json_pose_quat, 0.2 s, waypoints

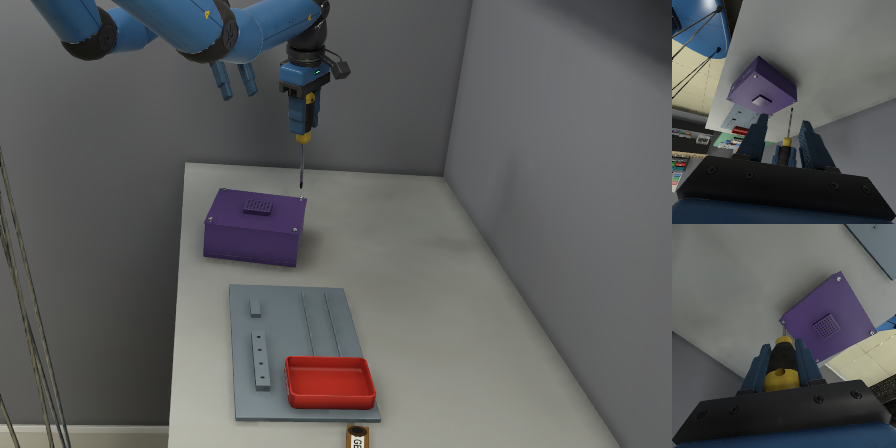R 634 145 235, 13 8 -99, -88 -44 -15, 32. L 588 329 247, 11 -59 -80, 99 7 9, 44. Base. Camera -185 -1236 735, 51 76 -40, 85 -51 11
{"right": {"position": [0.634, 0.145, 0.235], "rotation": [0.070, -0.849, 0.522, -0.033], "gripper": 0.032}, "left": {"position": [0.588, 0.329, 0.247], "rotation": [0.257, 0.657, 0.685, -0.181], "gripper": 0.044}, "base": [0.000, 0.000, 0.000]}

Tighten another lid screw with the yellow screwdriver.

{"right": {"position": [0.636, 0.145, 0.227], "rotation": [0.071, -0.848, 0.524, -0.034], "gripper": 0.000}}
